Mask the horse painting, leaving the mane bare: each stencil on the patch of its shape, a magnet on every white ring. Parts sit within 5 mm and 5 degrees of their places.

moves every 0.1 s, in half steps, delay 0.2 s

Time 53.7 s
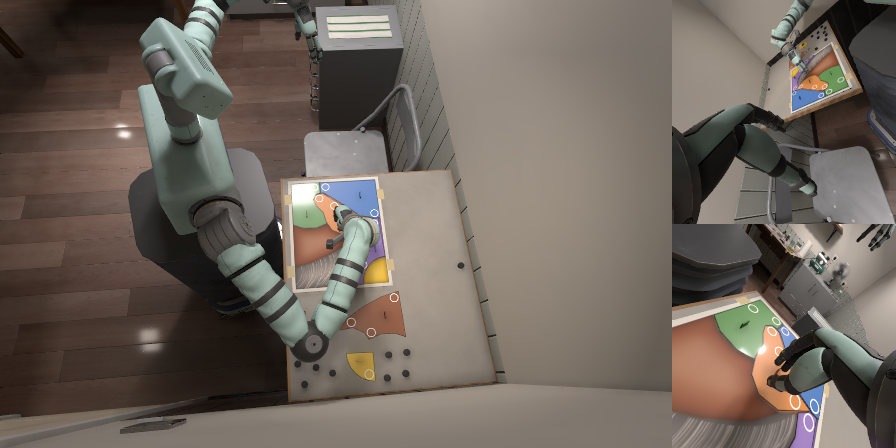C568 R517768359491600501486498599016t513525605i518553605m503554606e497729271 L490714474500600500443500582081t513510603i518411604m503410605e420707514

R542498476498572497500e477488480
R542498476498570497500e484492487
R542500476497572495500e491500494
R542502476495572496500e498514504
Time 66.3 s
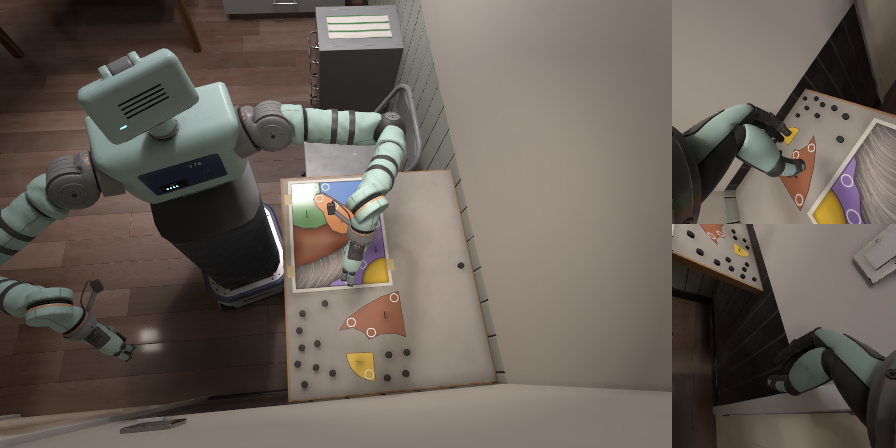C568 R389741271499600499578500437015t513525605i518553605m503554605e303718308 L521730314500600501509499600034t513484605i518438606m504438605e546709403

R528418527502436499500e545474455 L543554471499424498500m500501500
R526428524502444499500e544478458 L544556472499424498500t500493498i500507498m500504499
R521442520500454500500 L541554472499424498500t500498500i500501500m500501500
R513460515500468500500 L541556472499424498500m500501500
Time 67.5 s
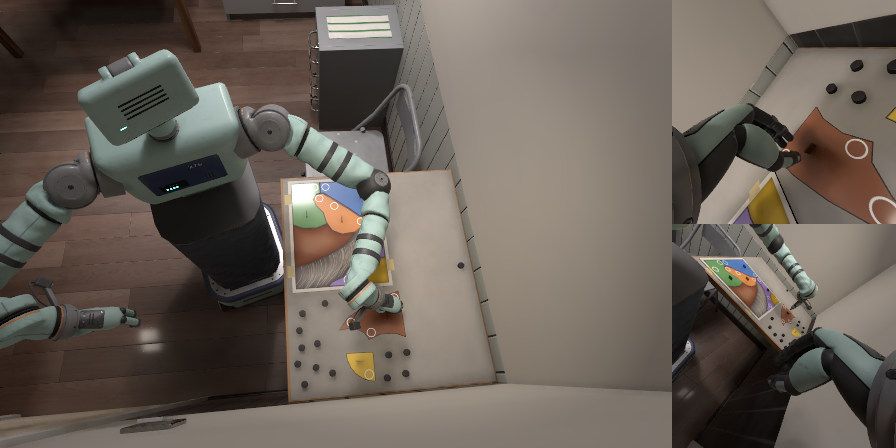C568 R399714280500600500600500510015t513525605i518553605m503554605e317708294 L549770296500600501400500500016t513475605i518446605m504446605e536727370

hold
hold
hold
hold
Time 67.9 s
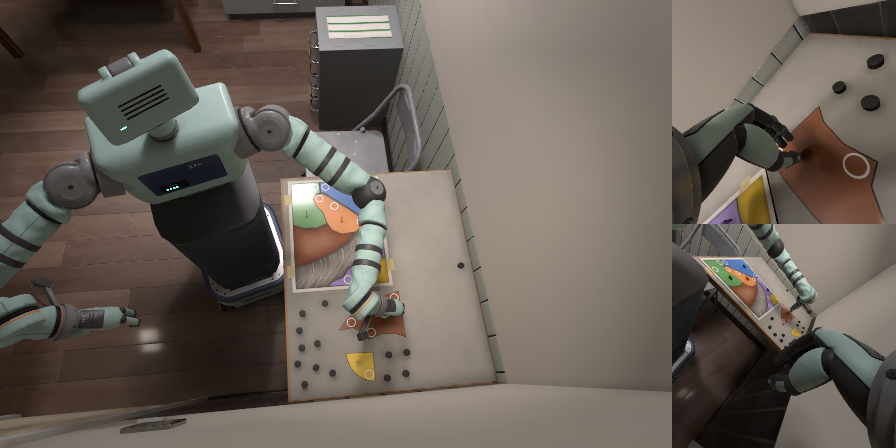C568 R399714280500600500600500510015t513525605i518553605m503554605e317708294 L551773294500600500401500489016t513475605i518446605m504446605e534729367

hold
hold
R501496504
L499494503
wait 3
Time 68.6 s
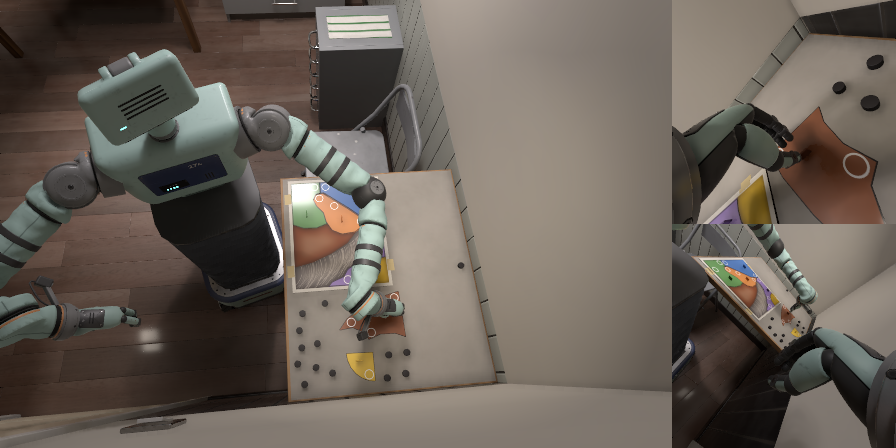C568 R399713281500600500600500510015t513525605i518553605m503554605e317708294 L551773294500600500401500489016t513475605i518446605m504446605e534729367

L498512501
L499524498
L499524498
L498518501t500496500i500503500m500503500
L499510503499500498500t500494500i500505500m500505500
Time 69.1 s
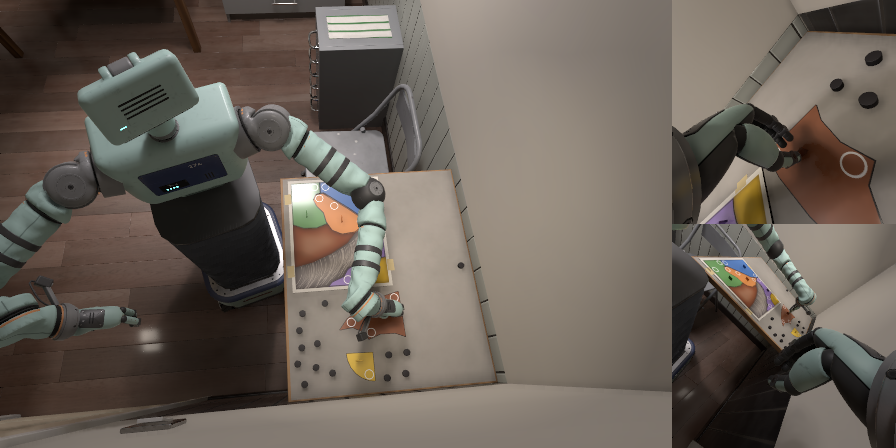C568 R399713281500600500600500510015t513525605i518553605m503554605e317708294 L551776294500600500401500489016t513475605i518446605m504446605e533730367

L499504503t500494500i500506500m500505500
Lt500494500i500506500m500505500
Lt500494500i500506500m500505500
Lt500494500i500506500m500505500
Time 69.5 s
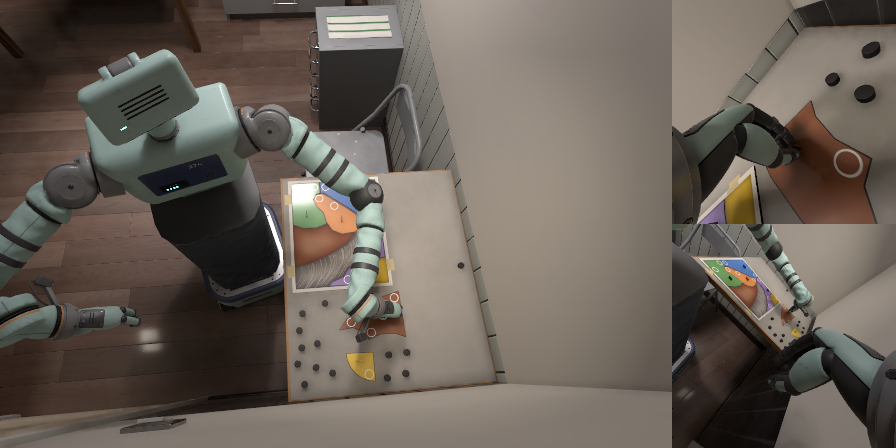C568 R399713281500600500600500510015t513525605i518553605m503554605e317708294 L551780294500600500401500489007t513470605i518451606m504451605e533732367

Lt500498499i500503499m500501499
Lt500494498i500504498m500501499
L499494503t501491496i499505497m500502498
L499486503i499504498m500502499
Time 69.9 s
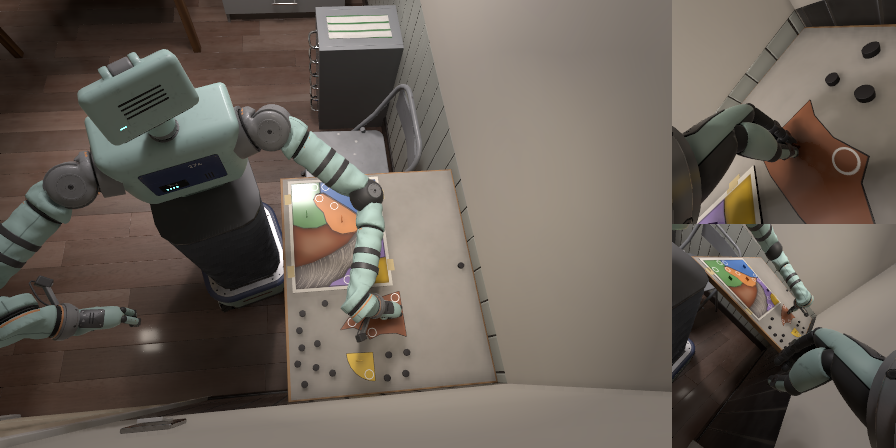C568 R399713281500600500600500510015t513525605i518553605m503554605e317708294 L551779294500600500401500489000t513467606i518455606m503454606e533732367

L498476501i499505498m500503499
L498468501i500506498
L499462503
L498458504500502500500
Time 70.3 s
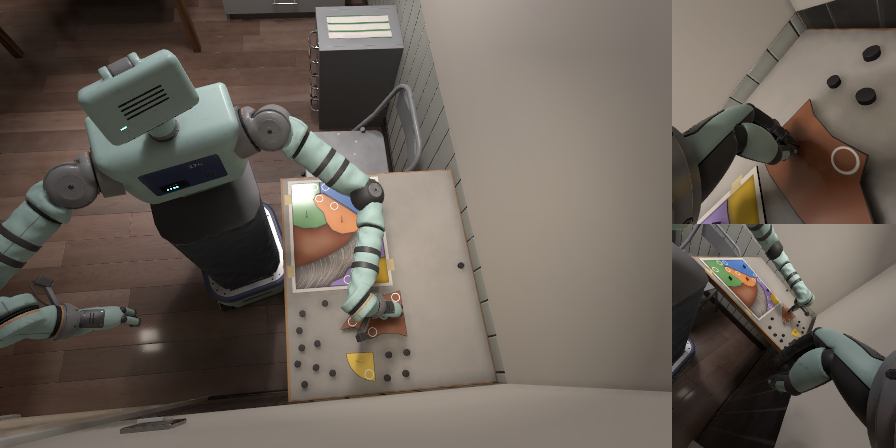C568 R399713281500600500600500510015t513525605i518553605m503554605e317708294 L551777294500600500401500489000t513466604i517455605m503454605e533731367

L493456507500510500500
L489458512500522500500
L481464522500538500500
L473474531501552502500
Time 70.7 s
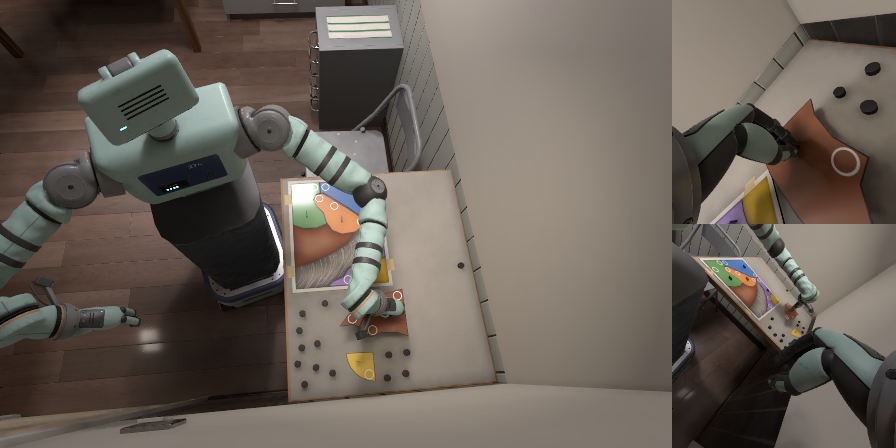C568 R399713281500600500600500510015t513525605i518553605m503554605e317708294 L551769294500600500400500492000t513466604i518455605m503454605e535727368

L466482535501562502500
L460488541500570500500
L455492545500574500500
L452494547501574502500
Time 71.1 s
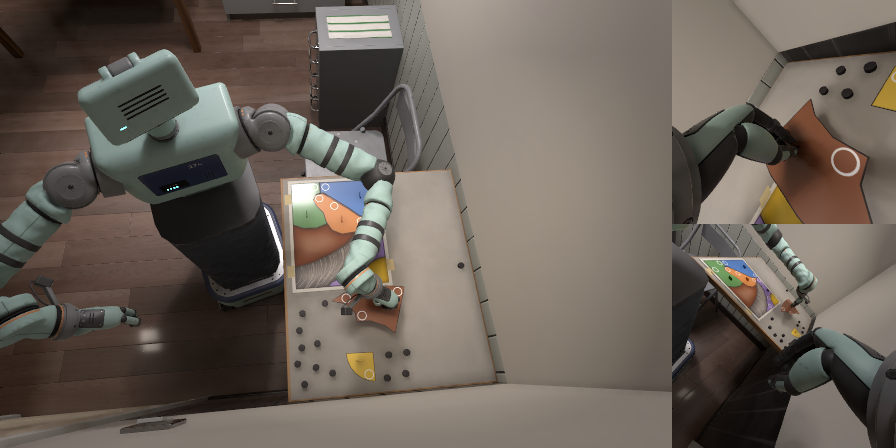C568 R399713281500600500600500510015t513525605i518553605m503554605e317708294 L545763300500600500404500529000t513466604i518455605m503454605e541725380

L452496547501574502500
L453496549501576502500
L453498549499576503500
L452498547499574503500
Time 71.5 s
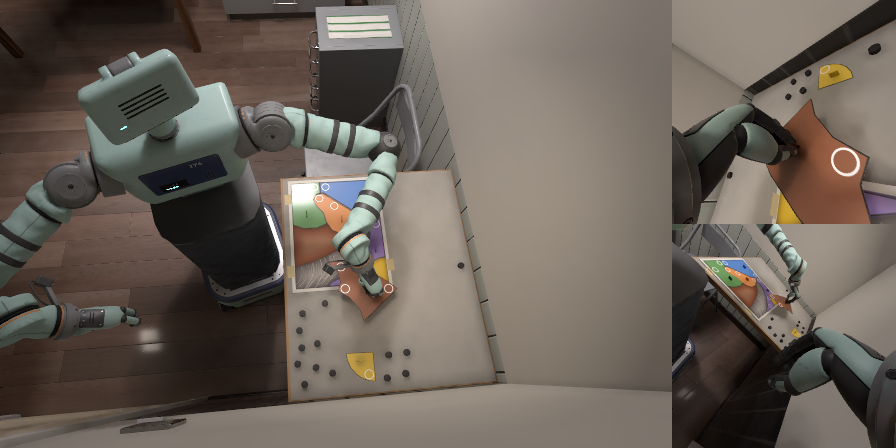C568 R399713281500600500600500510015t513525605i518553605m503554605e317708294 L535762310501600500435500576000t513466604i518455605m503454605e545720399

L452498547500574500500
L452498547500576500500
L452496547501576502500
L455496548499574503500
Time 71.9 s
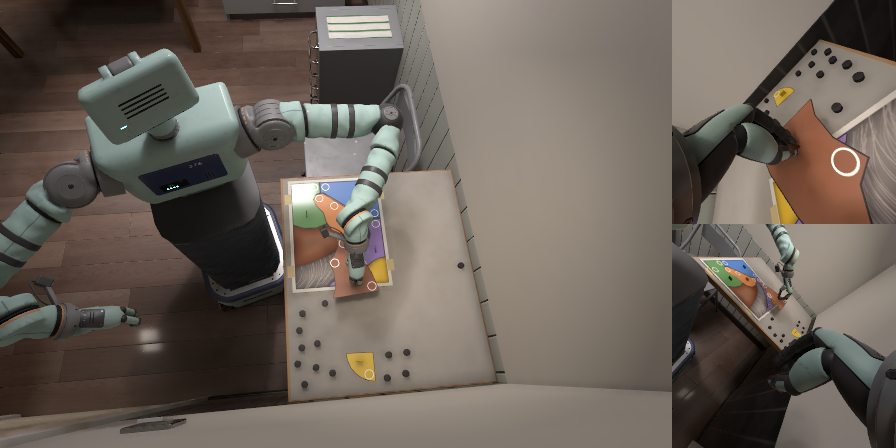C568 R399713281500600500600500510015t513525605i518553605m503554605e317708294 L524762320501600500487500599000t513466604i518455605m503454605e545710413

L455498548499574503500
L454498546501574502500e500504510
L454498546501574502500e501524504
L453500549501574502500
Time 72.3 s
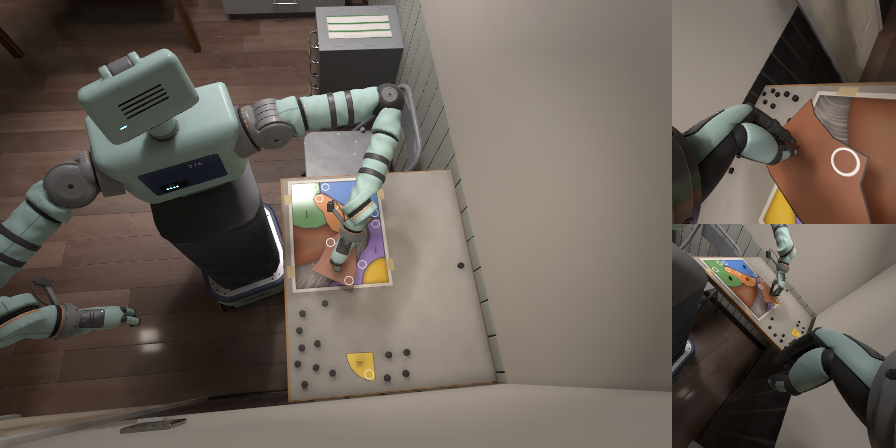C568 R399713281500600500600500510015t513525605i518553605m503554605e317708294 L514762330501600500543500590000t513466604i518455605m503454605e544700419

L452508547501574502500
L454518546501574502500
R498498501 L459526540501566502500
L468528531501554502500
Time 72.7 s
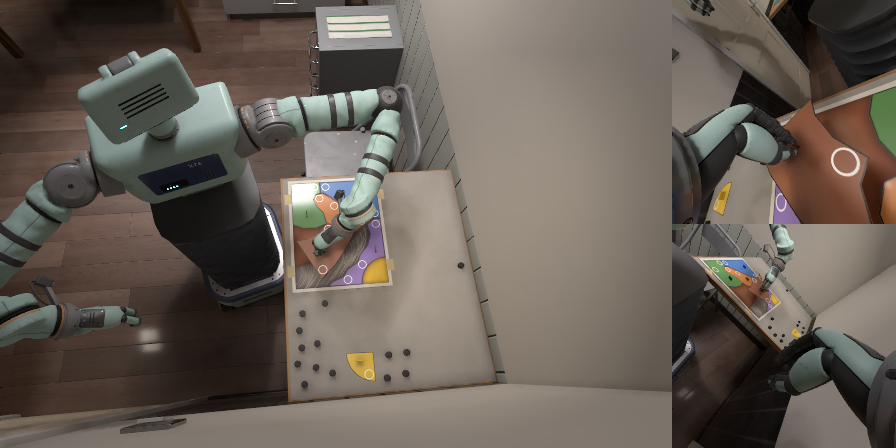C568 R399713281500600500600500510015t513525605i518553605m503554605e317708294 L503763340501600500585500553000t513466604i518455605m503454605e544705419

L477524523501538502500
L486516515500524500500
L492506510500512500500
L496500505
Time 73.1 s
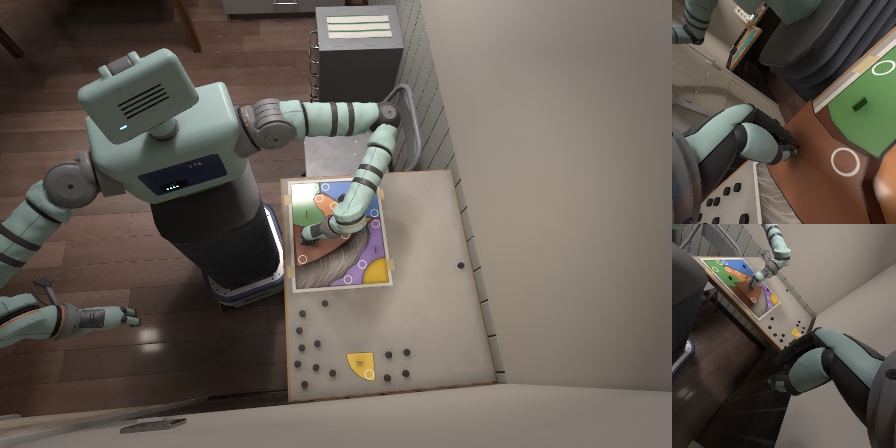C568 R399714281500600500600500510015t513525605i518553605m503554605e317708294 L496770347500600500599500515000t513466604i518455605m503454605e544715415

hold
hold
hold
L499516503497498502500t501492498m500504498
L501532504495496503500
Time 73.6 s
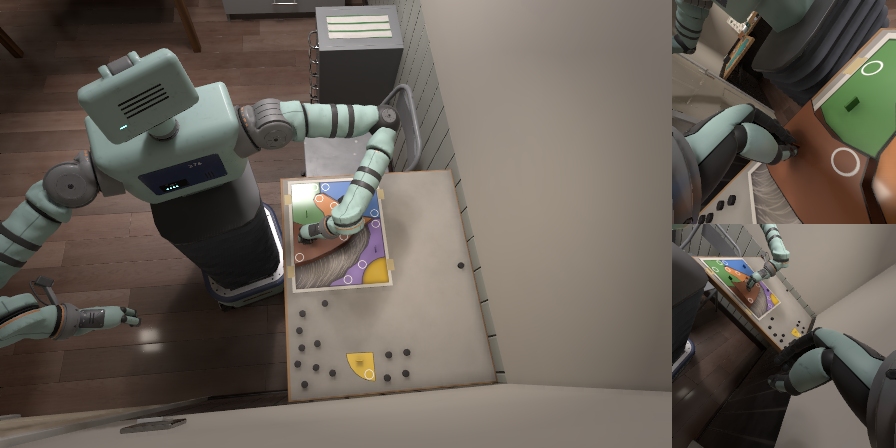C568 R399713281500600500600500510015t513525605i518553605m503554605e317708294 L495771348500600500600500509000t513466604i518455605m503454605e544716415

L501530504495496503500
L499522503
L499514503
L498508501
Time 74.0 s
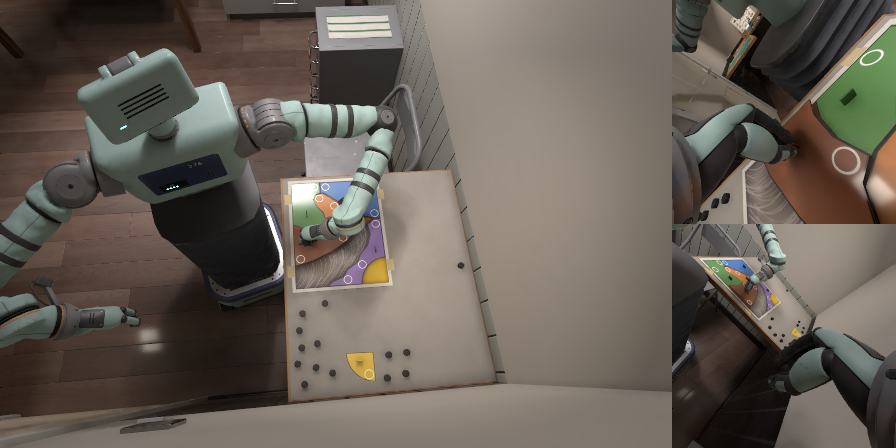C568 R399714281500600500600500510015t513525605i518553605m503554605e317708294 L495776348497600497599503511000t513467605i518455605m503455605e543720417

hold
hold
hold
L501496502
